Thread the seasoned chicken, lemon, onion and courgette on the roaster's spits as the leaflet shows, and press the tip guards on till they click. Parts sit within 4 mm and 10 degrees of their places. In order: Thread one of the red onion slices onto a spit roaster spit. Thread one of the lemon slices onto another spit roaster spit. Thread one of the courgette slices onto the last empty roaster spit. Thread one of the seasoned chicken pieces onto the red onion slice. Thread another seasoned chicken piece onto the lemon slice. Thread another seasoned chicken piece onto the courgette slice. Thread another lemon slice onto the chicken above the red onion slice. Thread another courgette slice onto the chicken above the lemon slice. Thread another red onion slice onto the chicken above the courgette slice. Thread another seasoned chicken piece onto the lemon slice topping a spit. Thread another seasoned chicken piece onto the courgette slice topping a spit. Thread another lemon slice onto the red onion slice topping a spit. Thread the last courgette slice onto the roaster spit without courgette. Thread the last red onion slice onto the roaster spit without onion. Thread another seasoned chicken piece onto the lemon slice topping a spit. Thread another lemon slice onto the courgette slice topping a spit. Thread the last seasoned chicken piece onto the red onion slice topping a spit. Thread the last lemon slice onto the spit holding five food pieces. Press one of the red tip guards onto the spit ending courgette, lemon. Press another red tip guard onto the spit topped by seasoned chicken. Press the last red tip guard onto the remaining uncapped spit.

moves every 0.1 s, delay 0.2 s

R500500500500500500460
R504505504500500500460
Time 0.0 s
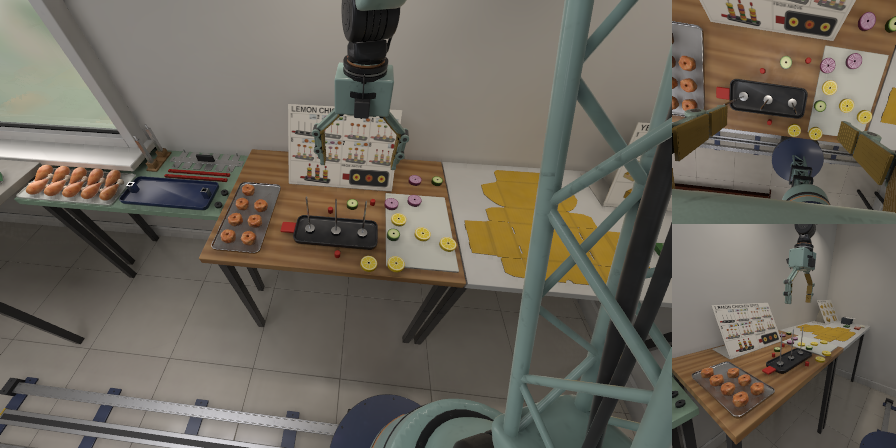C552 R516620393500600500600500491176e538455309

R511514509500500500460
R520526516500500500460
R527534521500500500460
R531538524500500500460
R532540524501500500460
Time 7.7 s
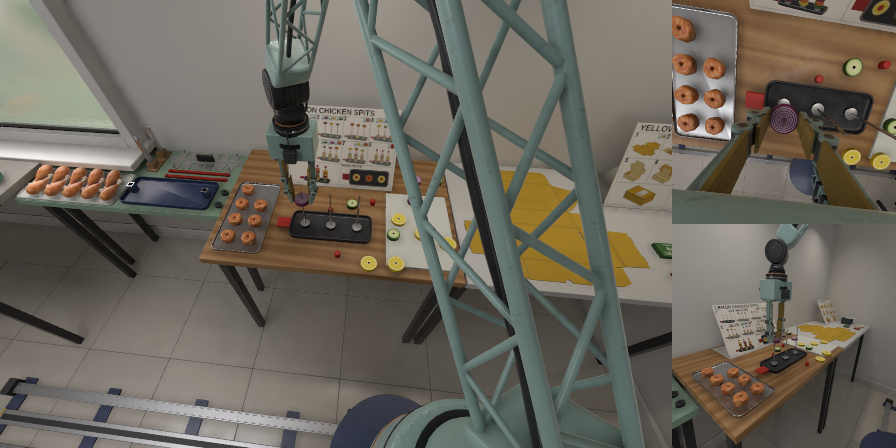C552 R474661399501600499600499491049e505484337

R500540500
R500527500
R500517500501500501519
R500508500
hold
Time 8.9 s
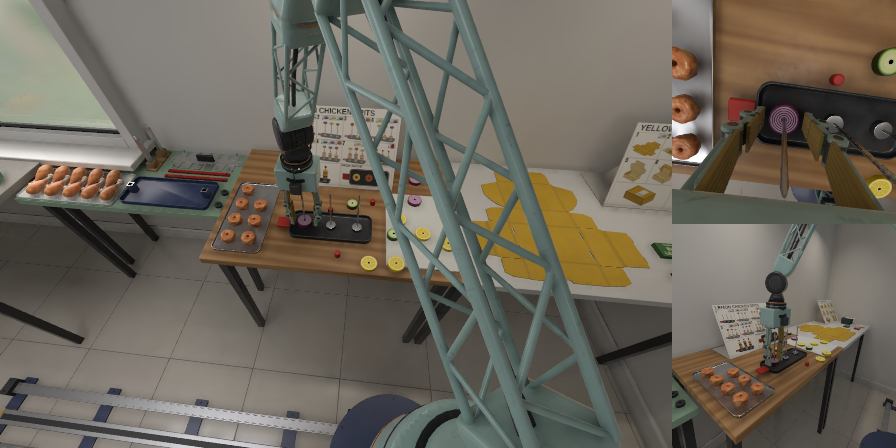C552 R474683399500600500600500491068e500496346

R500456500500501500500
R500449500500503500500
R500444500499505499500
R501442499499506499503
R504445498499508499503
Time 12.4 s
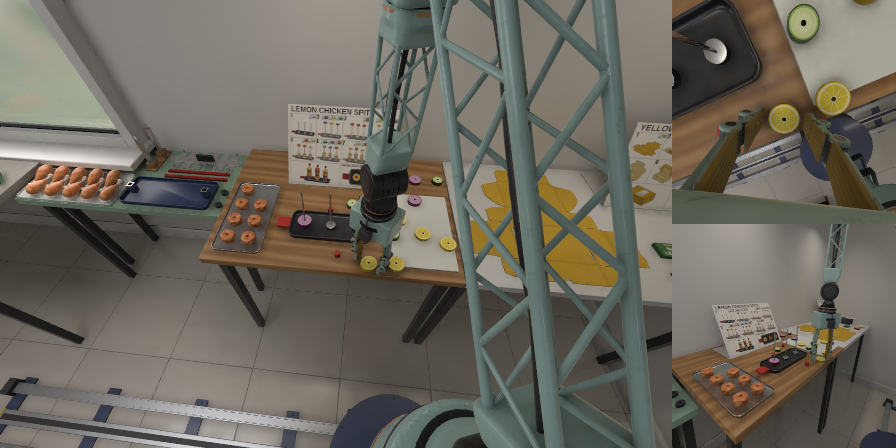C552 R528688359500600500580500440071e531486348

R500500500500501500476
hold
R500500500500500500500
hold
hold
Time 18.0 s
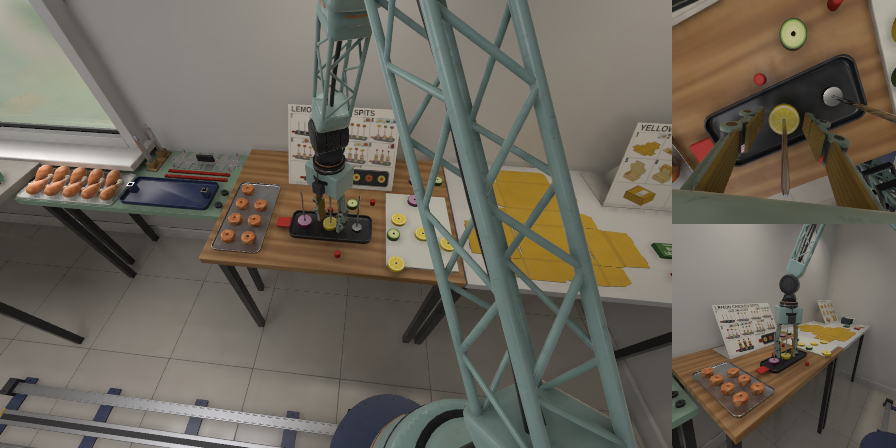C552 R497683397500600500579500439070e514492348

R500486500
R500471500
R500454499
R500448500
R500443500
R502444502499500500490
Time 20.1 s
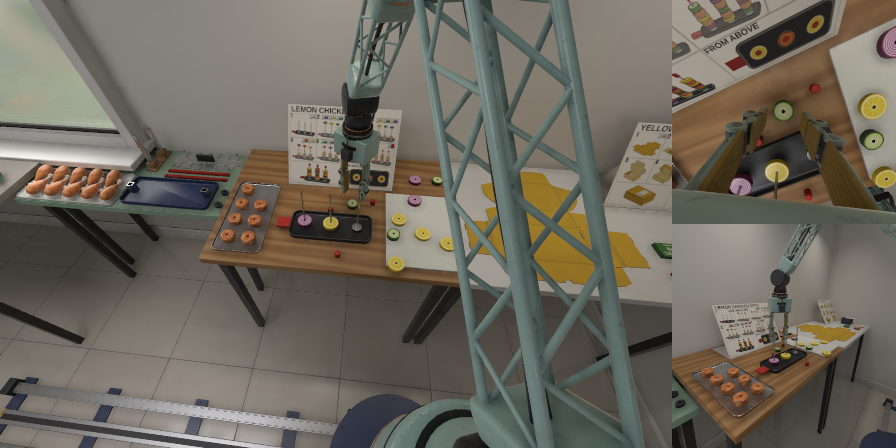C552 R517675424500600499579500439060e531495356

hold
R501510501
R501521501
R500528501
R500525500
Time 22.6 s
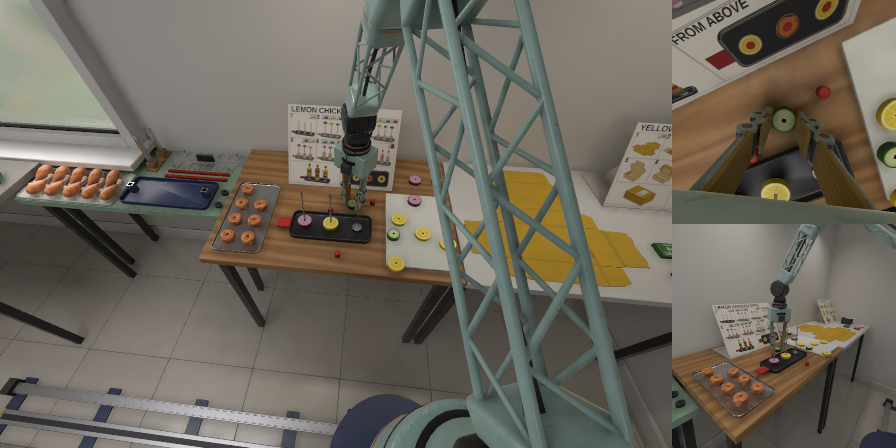C552 R517687424500600500579500439040e530503361

R500452497
R500448493
R501447489
R502449484
R502451478
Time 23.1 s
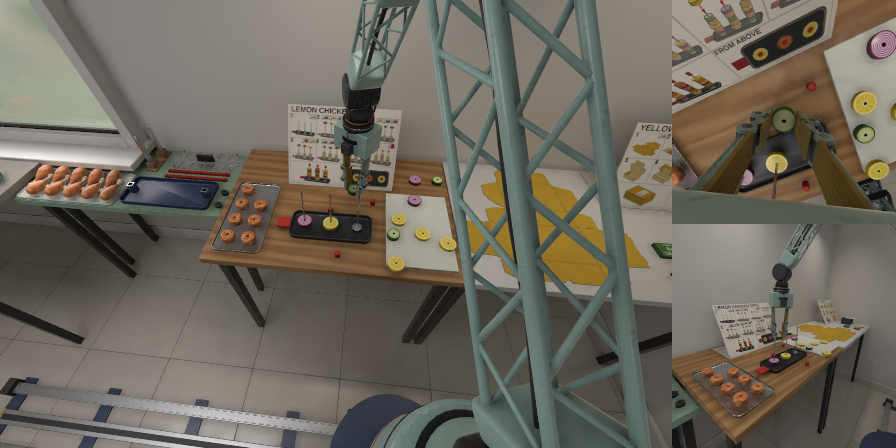C552 R517662422500600501579501439040e533486348

R502456470
R503463463
R504471458
R504479458
R502491467
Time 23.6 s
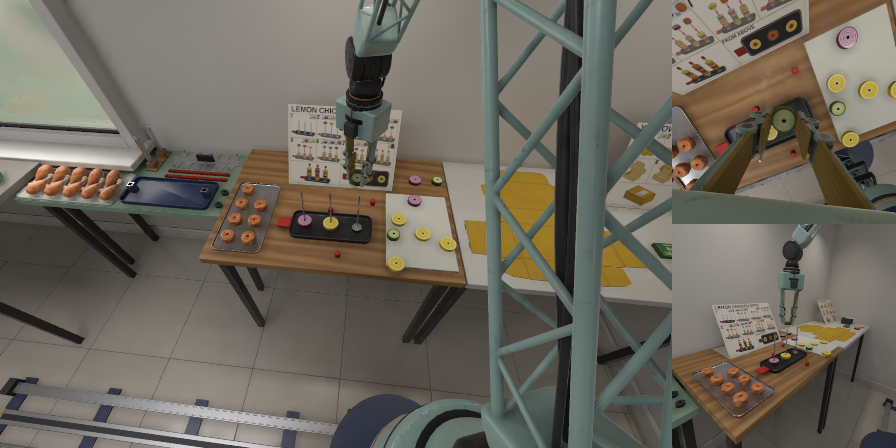C552 R519642408500600502579501439040e535471332

R501500477
R501506487
R501507494
R500506499
R500504500
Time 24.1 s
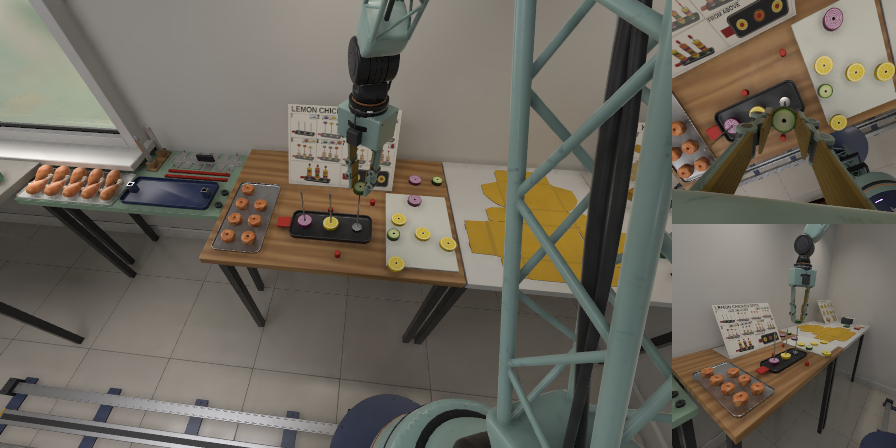C551 R520640395500600501579500439040e536463322

hold
hold
hold
R500504500
R500509500
R500512500
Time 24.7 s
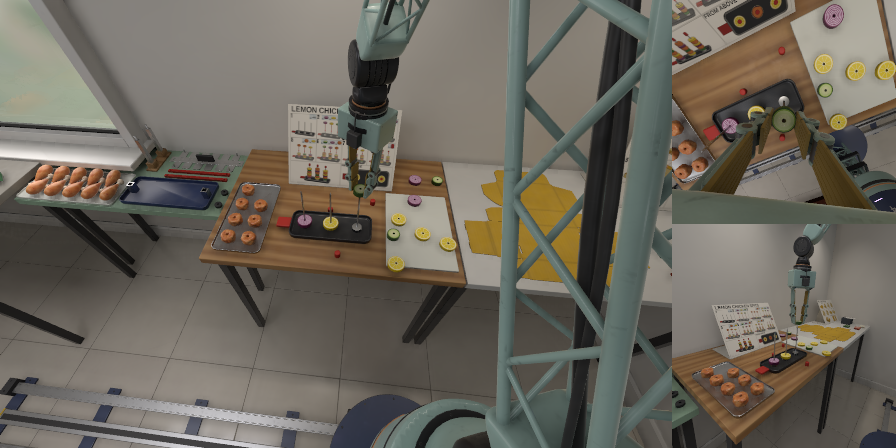C552 R520641394500600500579500439040e536464323

R500511500
R500513500
R500519500
R500532500
R500544500
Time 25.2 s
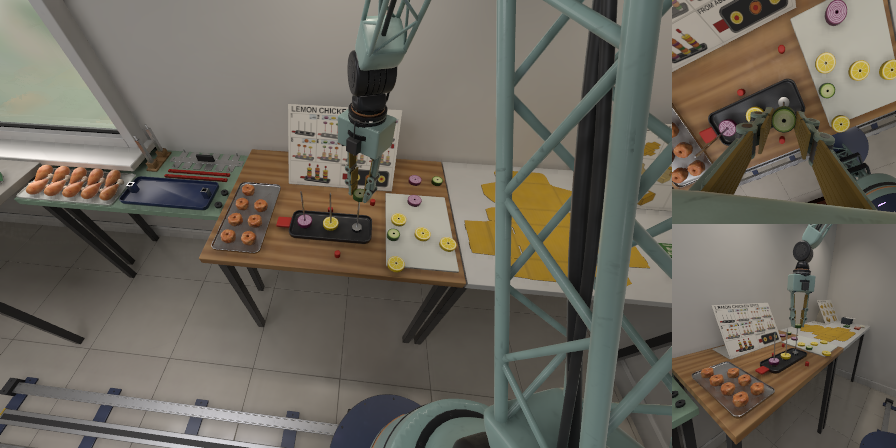C552 R520648395500600500579500439040e535468328

R500553500
R500554500
R500548500
R500540500
R500527499
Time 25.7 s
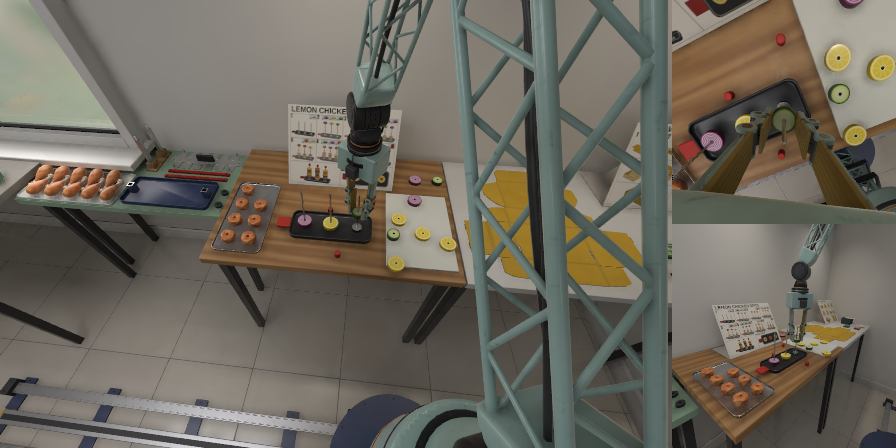C552 R520672395500600499579499439040e531484345

R500518500501500500520
R500507500
R500502500
hold
hold
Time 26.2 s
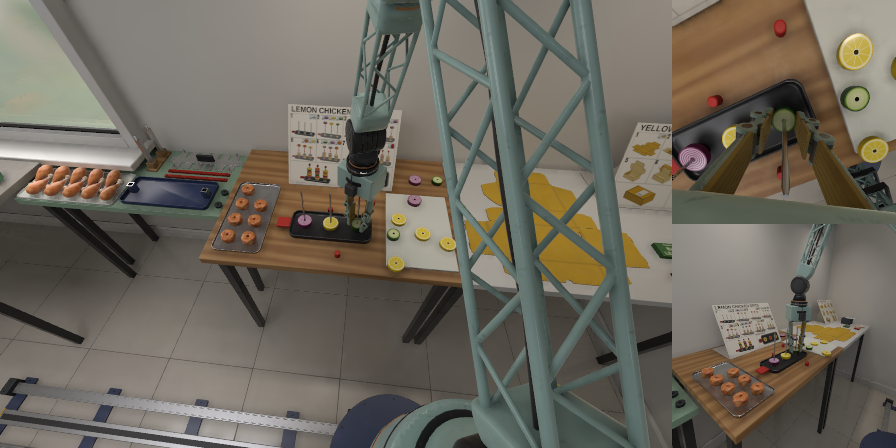C552 R520683395500600499579499439043e530490351

hold
hold
hold
R500488500
R500473500
R500457499
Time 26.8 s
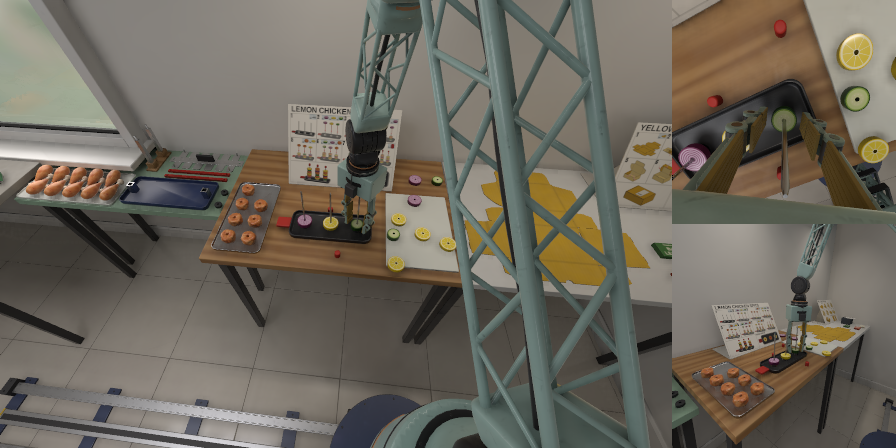C552 R520683394500600500579500439060e530489350

R500449500500501500500
R500445500500502500500
R499444500499503500505
R495445501499503500500
R488448502499503500500
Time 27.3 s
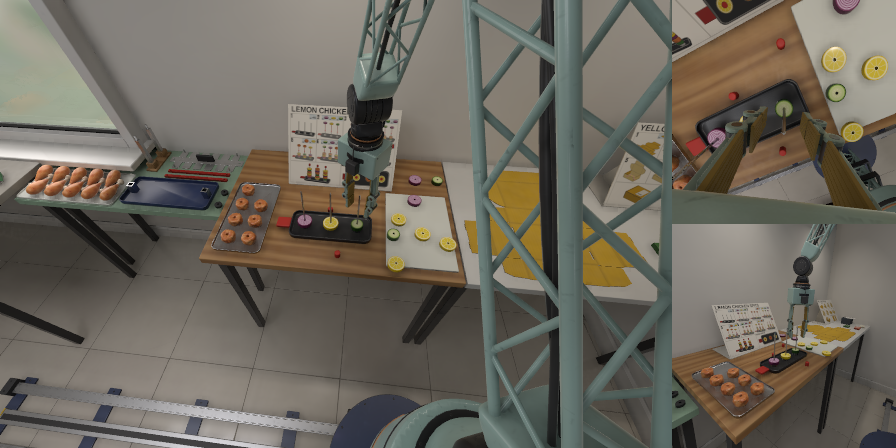C552 R520658394500600501578501438060e533475336

R473458502499504500500
R458472504498504500500
R447489504498504500500
R444500505499504500500
R443509504500504500500
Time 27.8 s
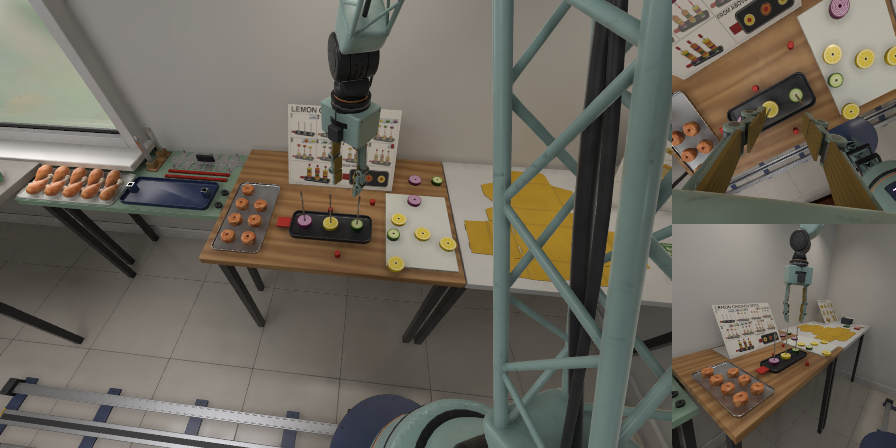C552 R507637395500600501574500433065e531463321

R444514504500504501500
R445518504500504502500
R446520504500504502500
R446521504500504502500
R447522504501504502500
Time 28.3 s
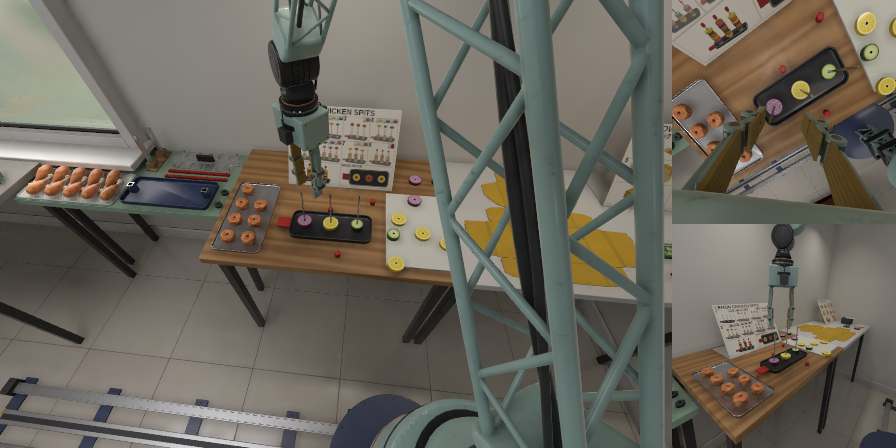C552 R475643397502600499568499427065e510473326

R448524504501503502500
R448525504501503502500
R448526504501503502500
R450528503501504502500
R453531503501503502500
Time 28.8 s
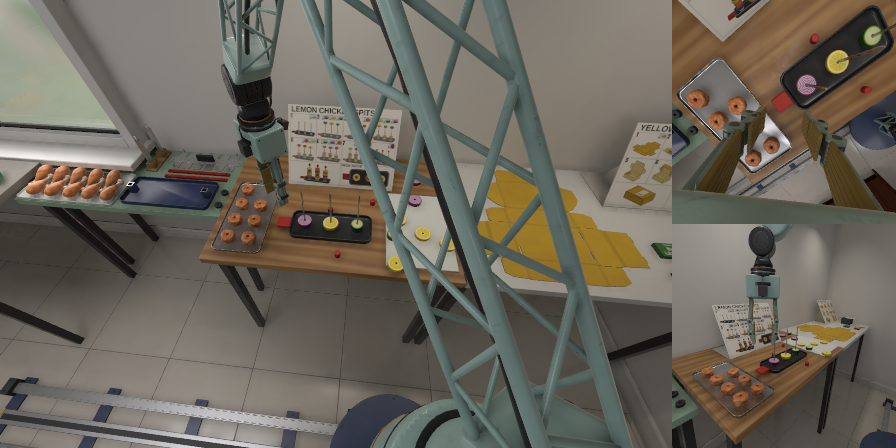C552 R449655399502600499563498423065e492486331

R457533503501502502500
R468530502501502502500
R479525501
R490518502
R496512501
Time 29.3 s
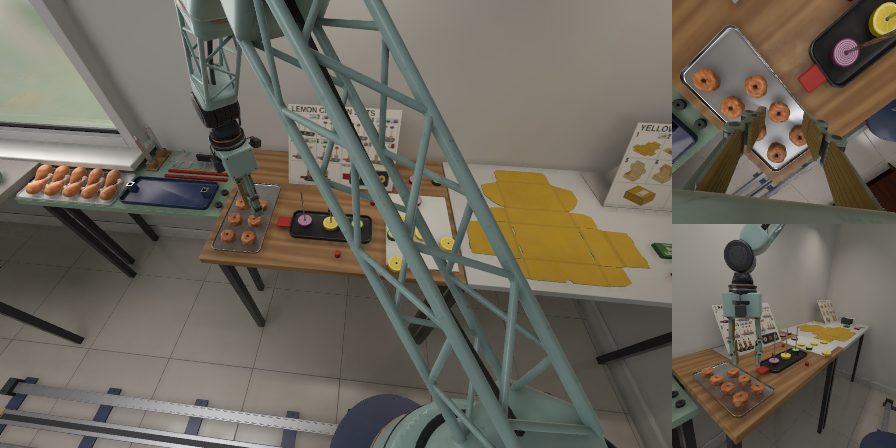C552 R431669400502600499560498420065e480498335

R499506500
hold
R500500500
hold
R500502500
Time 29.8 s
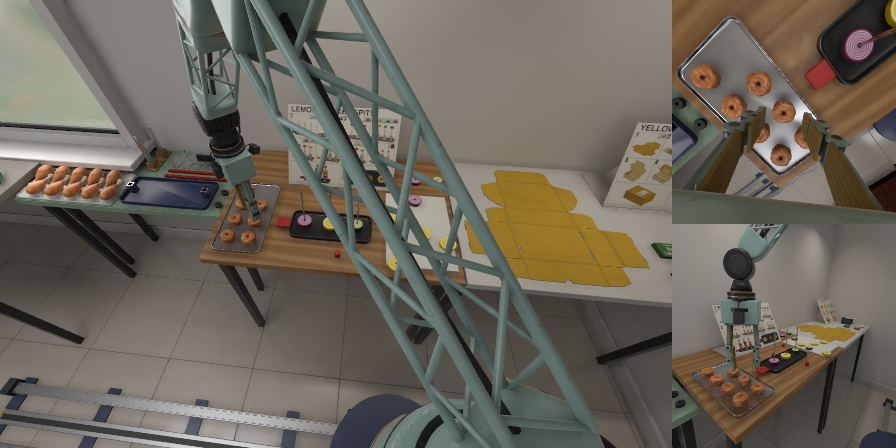C552 R429673400500600500560500420065e477502337

R500510500
R500519500
R499524500
R499524500
R500519500
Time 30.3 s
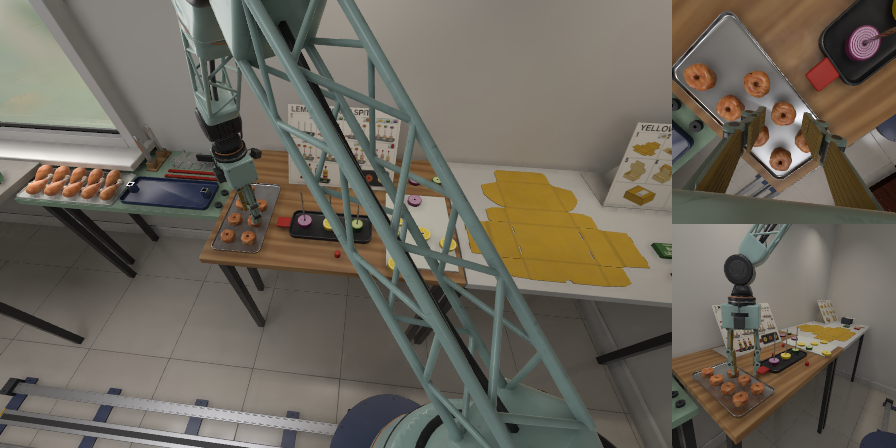C552 R429678400500600500560499420065e476504338

R500513500
hold
R500502500
hold
R500500500500500500476
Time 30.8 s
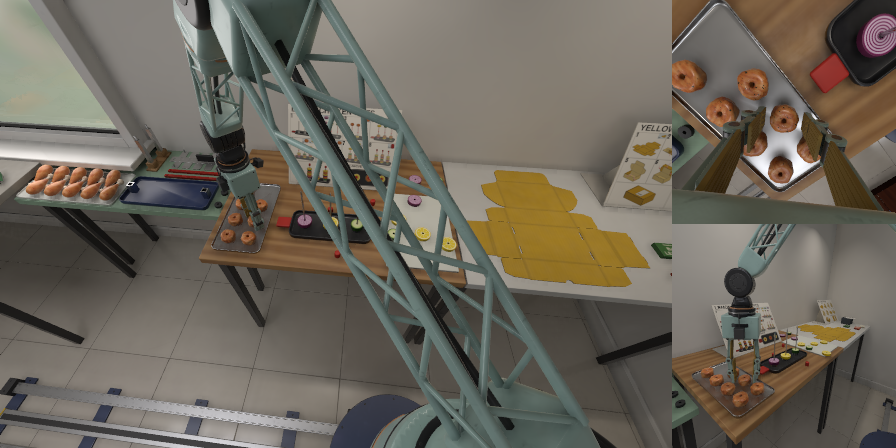C552 R429686400500600500560500420065e474510341

hold
hold
hold
hold
hold
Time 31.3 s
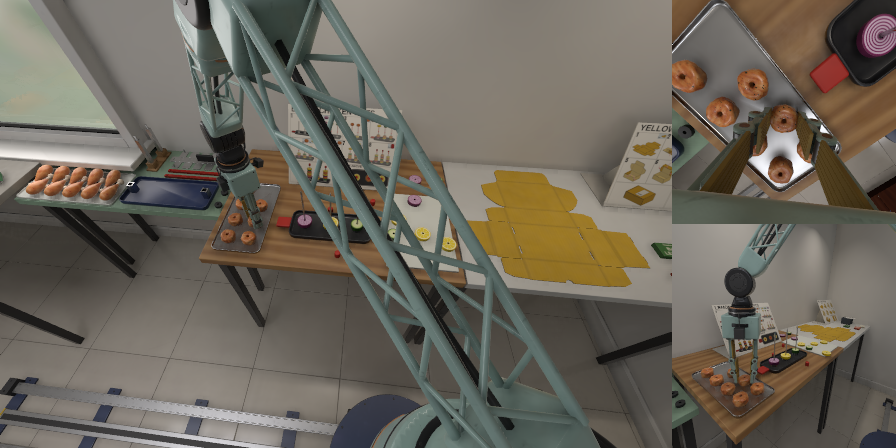C552 R429686400500600500560500420044e474510341

R500500500500500500496
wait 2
R502487500
R505472500500499500500
R514458499500498500500
R524454499500496500500
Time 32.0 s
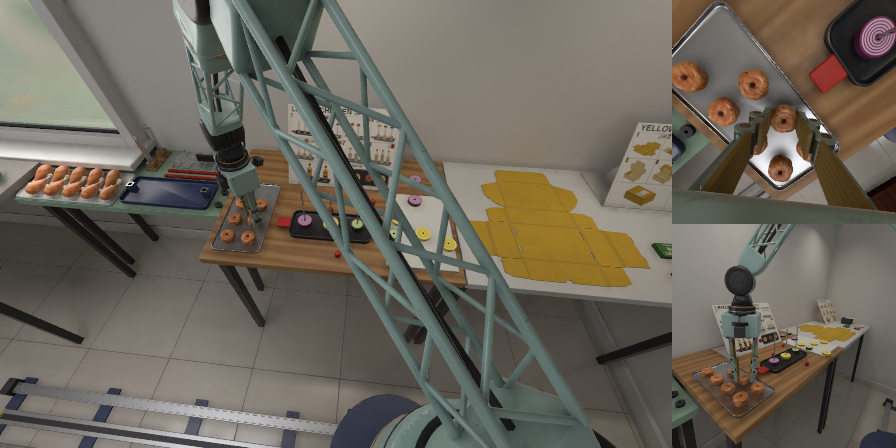C552 R430680400500600500560500420044e476506339

R533453498499495500500
R537453498499495499500
R538456498498495499500
R539457498498494498500
R541458499498494498500
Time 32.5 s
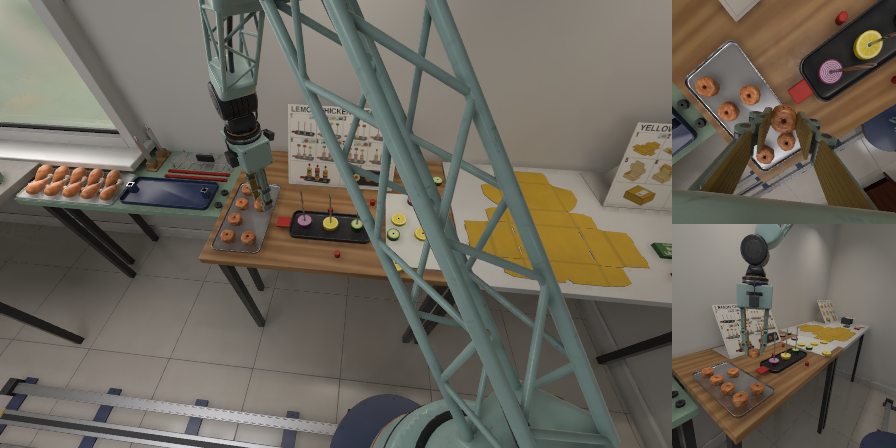C552 R446657399498600501567502425044e492486331

R542460499499494498500
R544463498499495498500
R543469498499496498500
R536485498499497498500
R525501499
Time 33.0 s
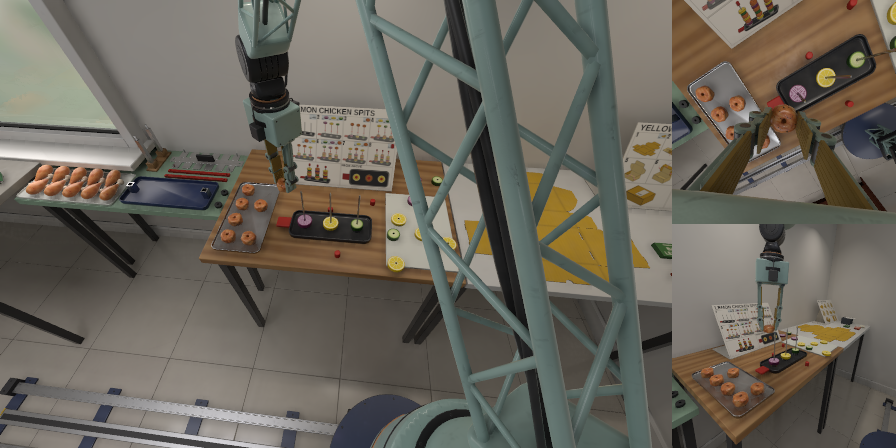C551 R467637399499600501574502432044e509471322

R513510500499499498500
R505509501
R501506501
R500504500
hold
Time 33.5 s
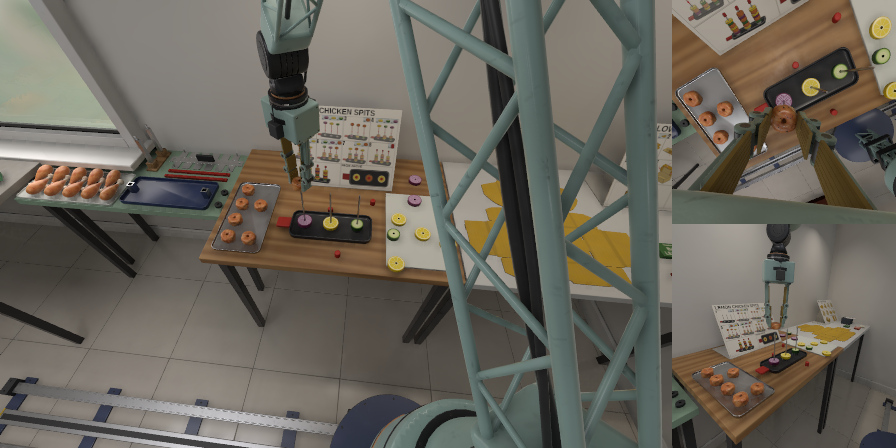C552 R474638399500600500575500434044e512471323

hold
R500500500
hold
R500501500
R500504500
R500508500
R500510500
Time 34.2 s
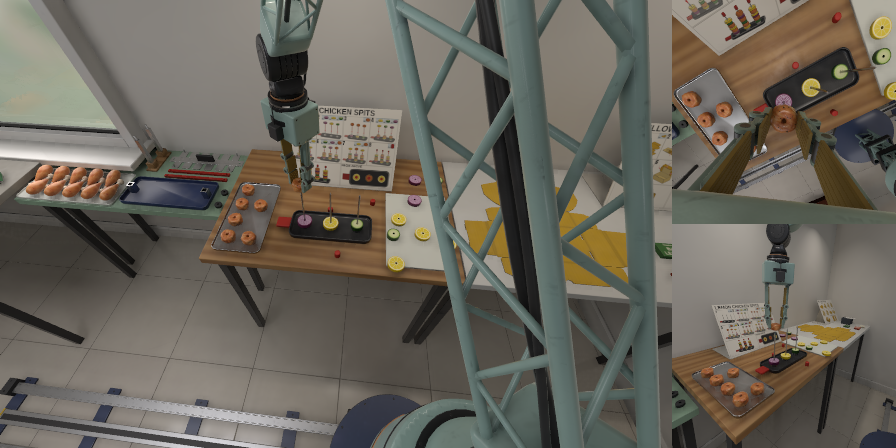C552 R474639399500600500575500434044e511471324

R500510500
R500512500
R500517500
R500528500
R500540500
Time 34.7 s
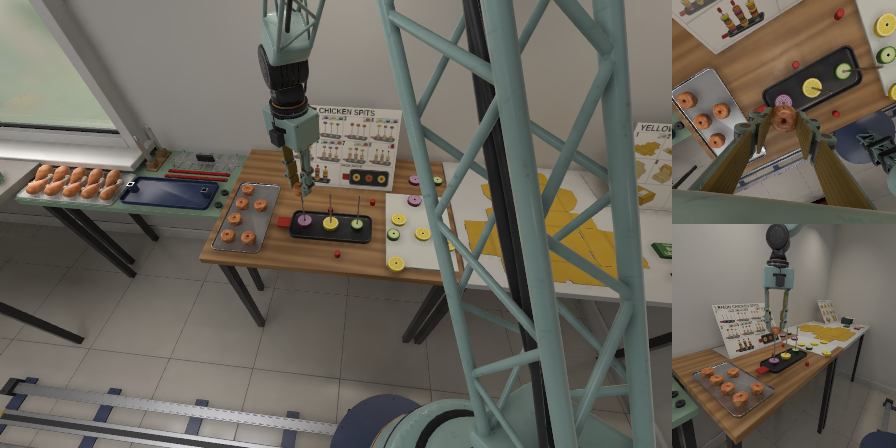C552 R474644399500600500575500434044e510474327

R500549500
R500550499
R500544500
R500536500
R500525500
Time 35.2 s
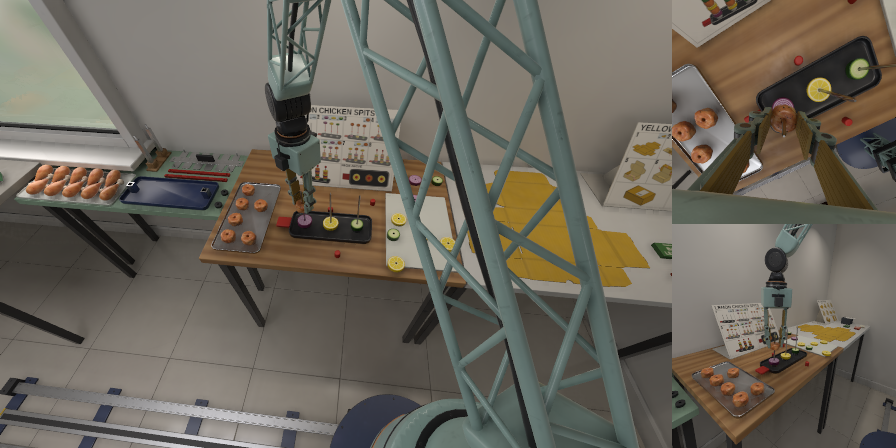C552 R474665398501600499575499434044e505485337

R500516499501500501521
R500506500
R500502500500500500500
hold
hold
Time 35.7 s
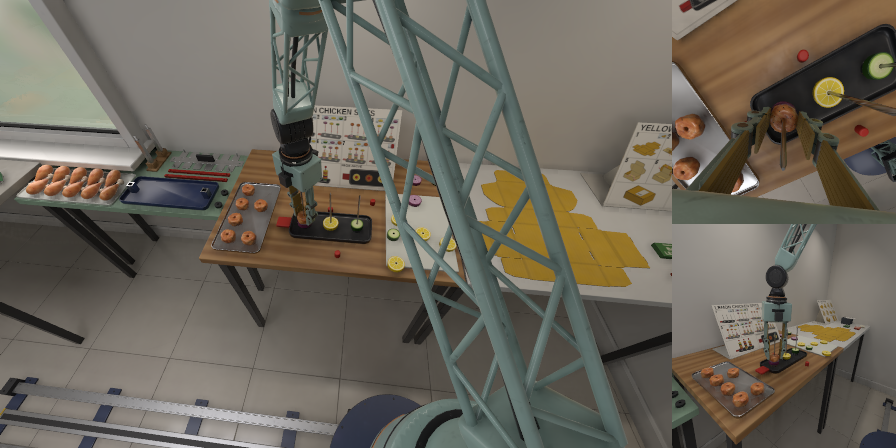C552 R474677399500600500575500434055e502492343

hold
R500487500
R500471500
R500454499
R500447500500501500500
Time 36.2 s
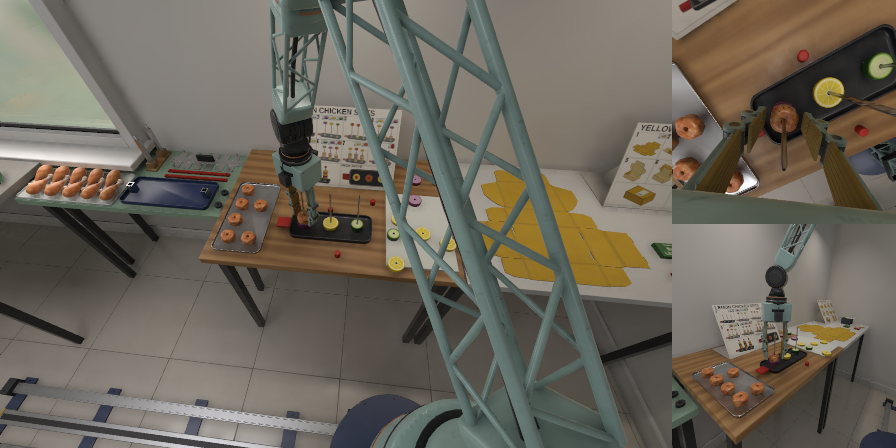C552 R474676398500600500575500434065e502491342

R500443500499503500500
R497442501499504500500
R488448507499504499500
R476458512499504499500
R464484518499504499500
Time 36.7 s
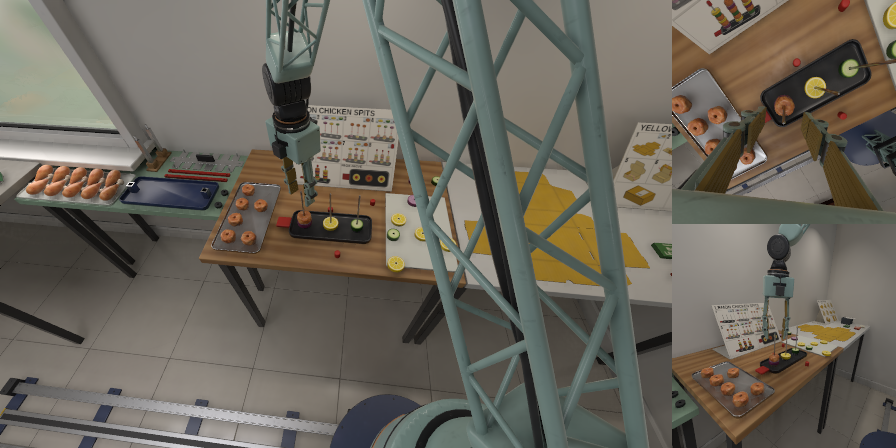C552 R473646399499600501572501431065e509474326

R456509521499504500500
R454529523499505500500
R457536521500505500500
R459539520501505501500
R460540519501504501500
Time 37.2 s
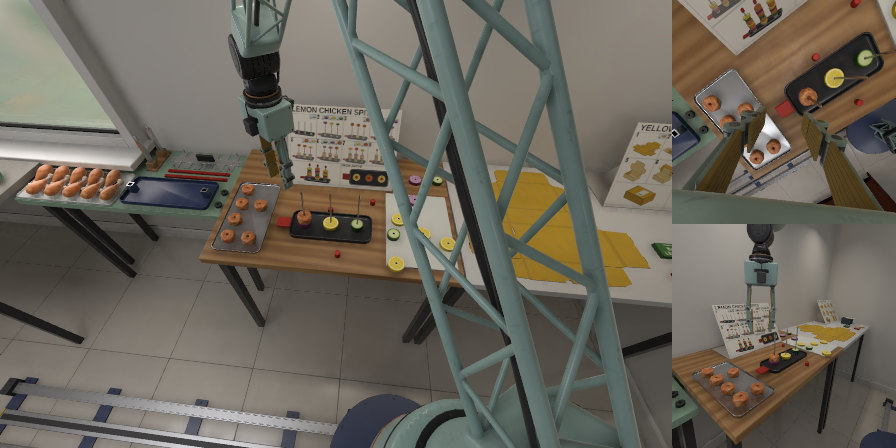C552 R456643407501600499567499426065e500481331

R462542519502504502500
R464542518502503502500
R473536513502502502500
R482529509502502502500
R490519504
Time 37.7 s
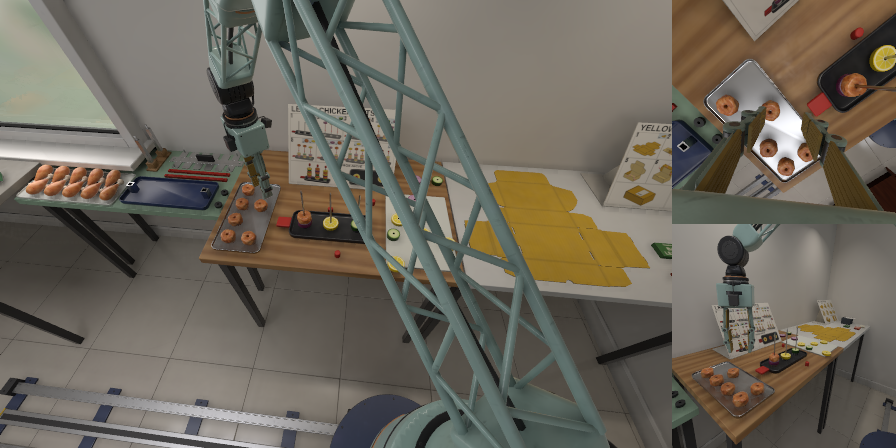C552 R434665417502600498561497421065e482506344

R495513502
R498507501
hold
hold
hold
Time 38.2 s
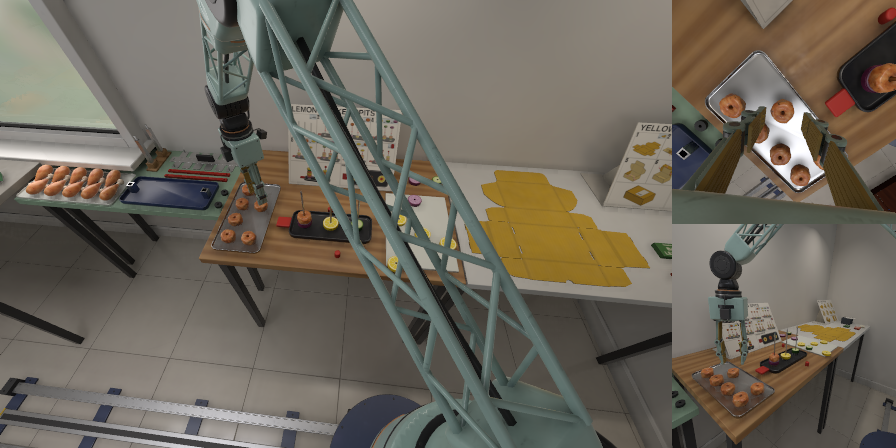C552 R431673419501600499560499420065e480511346

R500510500
R500520500
R500526501
R500524500
R500519500
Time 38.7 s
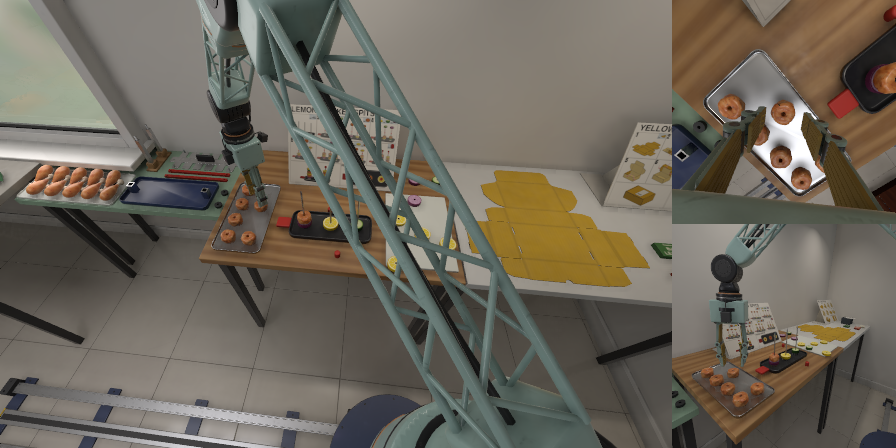C552 R430677419500600500560500420065e479513347

R500513500
R500505500
R500502500
hold
R500500500500500500476
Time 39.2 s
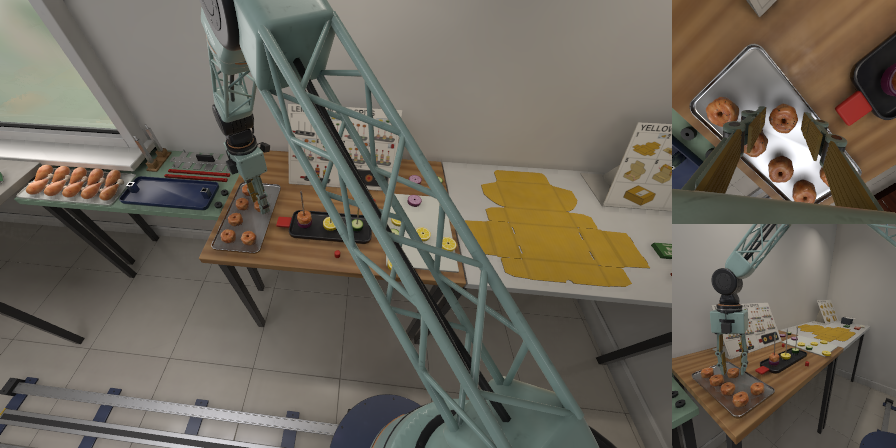C552 R430685419500600500560500420065e478518350

hold
hold
hold
hold
hold
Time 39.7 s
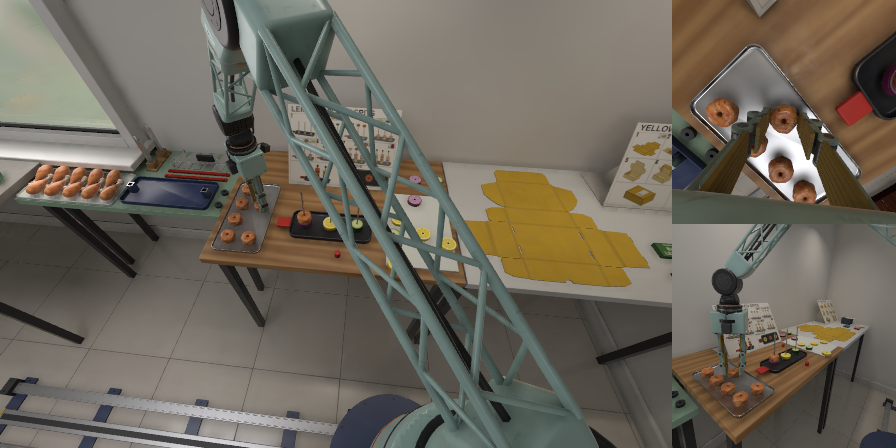C552 R430685419500600500560500420046e478518350

hold
R500500500500500500495
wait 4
R500487500
R502472499500499500500
R507455497500498500500
R513448495500497500500
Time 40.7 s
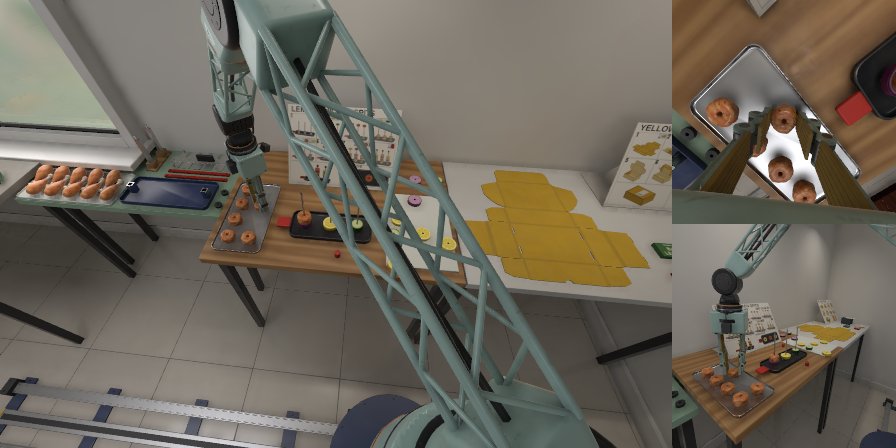C552 R431684419500600500560500420045e478517349

R522447492499497499500
R530451490499497499500
R537457488498496499500
R542461485498496499500
R546466484498496499500
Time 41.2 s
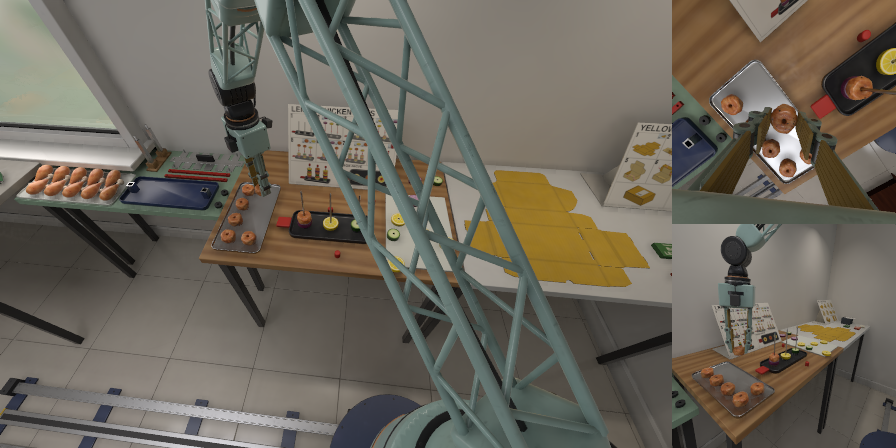C552 R439659416499600502563502423045e488497340

R549470483498496498500
R550473483498496498500
R551476482498496498500
R553478482498496498500
R553481482498496498500
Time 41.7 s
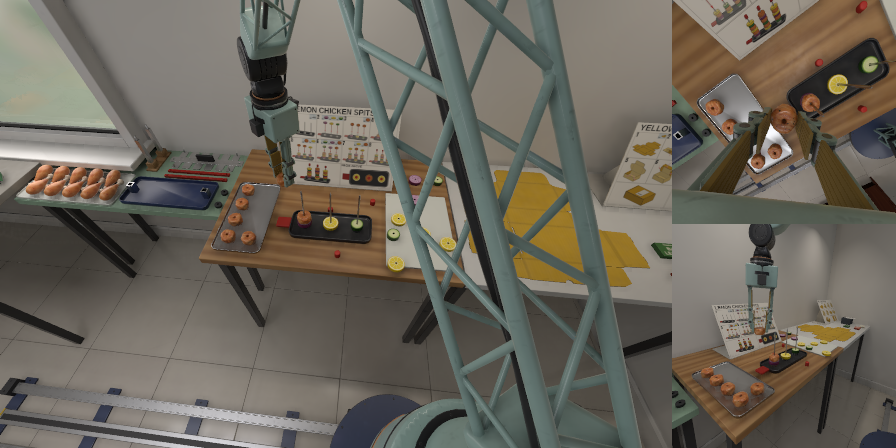C552 R465641407498600502570502428045e509475327

R554487482498496498500
R552494482498497498500
R540504486498498498500
R526511491499498498500
R513514495
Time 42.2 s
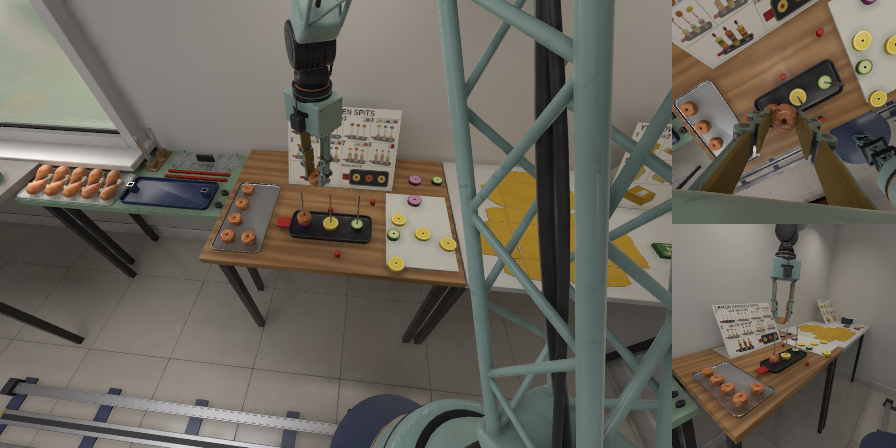C552 R490634399498600501574502433045e522466321

R506511498
R502506500
R500504500
R500502500
hold
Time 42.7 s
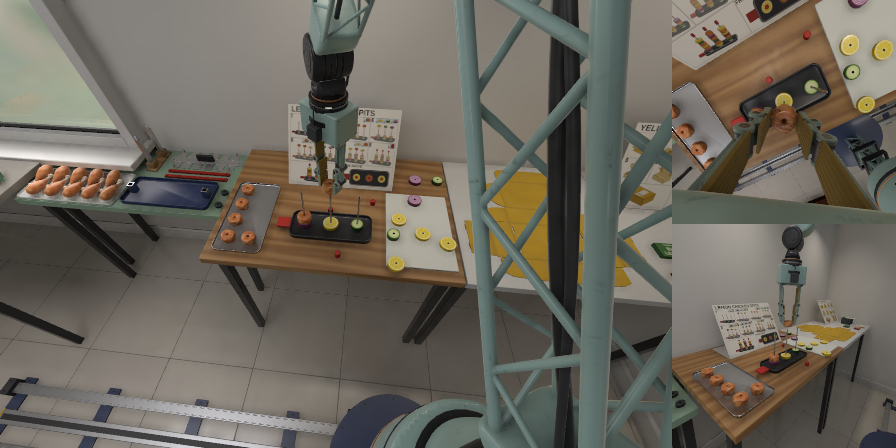C552 R497639396500600500575500434045e524466322

hold
hold
R500504500
R500508500
R500510500
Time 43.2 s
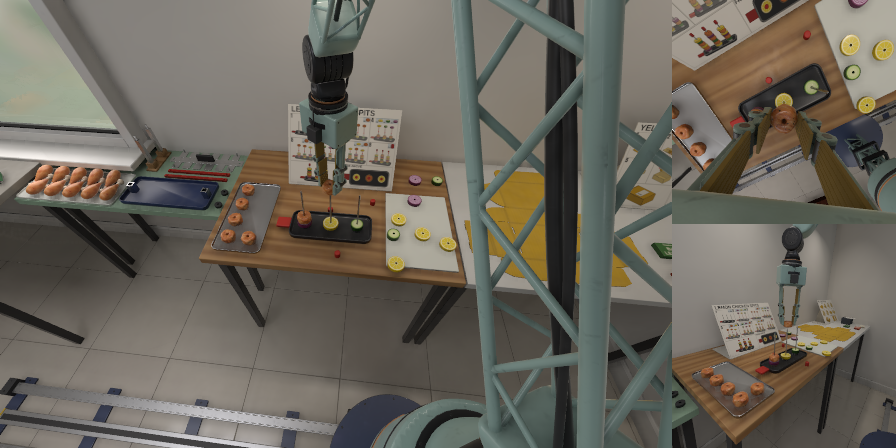C552 R497640397500600500575500434045e524467323

R500510500
R500513500
R500519500
R500530500
R500540500
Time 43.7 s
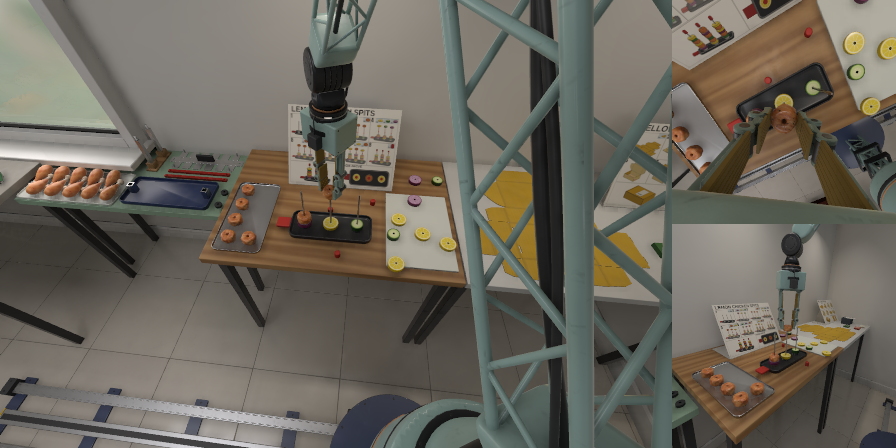C552 R497646397500600500575500434045e523469326

R500549500
R500550500
R500544500
R500535500
R500523499
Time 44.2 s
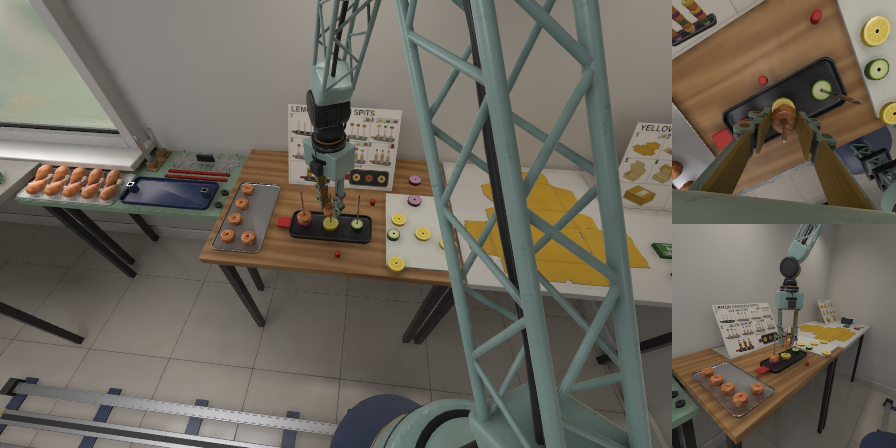C552 R497668397500600499575499434045e518481339

R500515500501500500520
R500507500
hold
hold
hold
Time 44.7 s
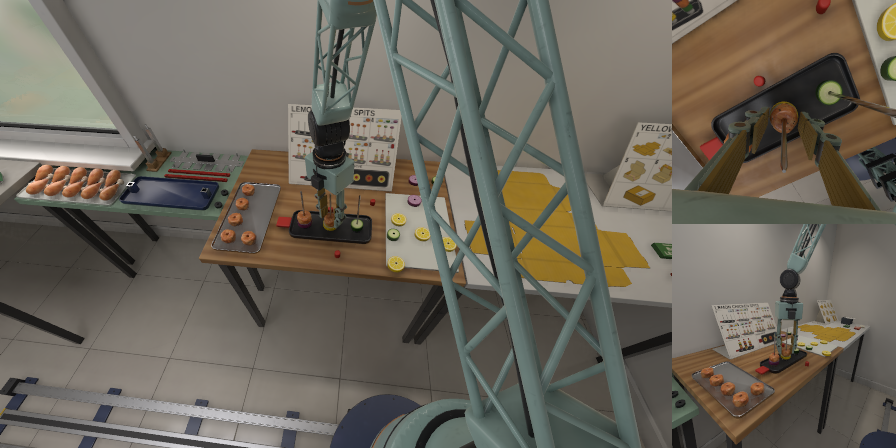C552 R497678396500600500575500434065e516488345

hold
R500487500
R500473500
R500457500
R500450500499501500500
R500445500499502500500
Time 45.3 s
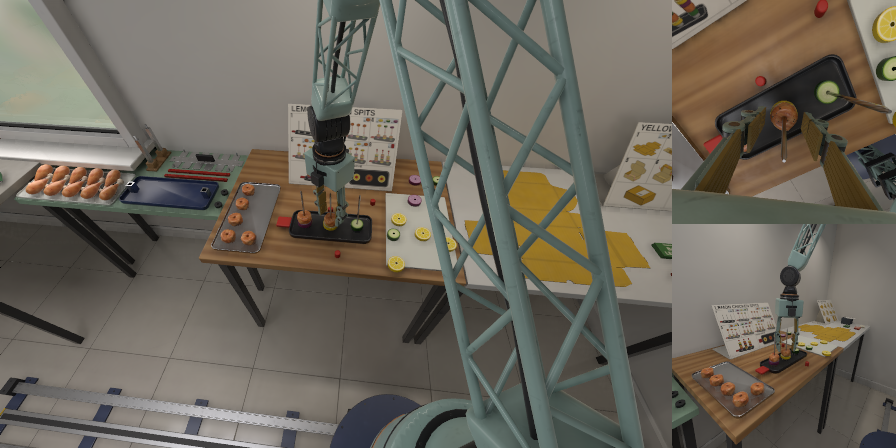C552 R497672397500600500575500434065e517485342

R498444499499503500500
R488448497499503500500
R476455495499503500500
R462473493499503499500
R452493491499504499500
